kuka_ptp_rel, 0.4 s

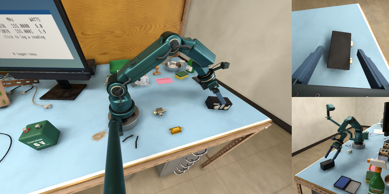R joints 3 49 71 144 -24 45, 500 -46 73, 63 -27 -73, -35 -94 5, 80. Camera 22 -319 414, 20 72 -66, 96 -27 0

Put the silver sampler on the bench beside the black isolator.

PTP_REL {A1 -7.49, A2 -10.15, A3 20.89, A4 -41.57, A5 1.45, A6 14.15}
GRIP(70.0)
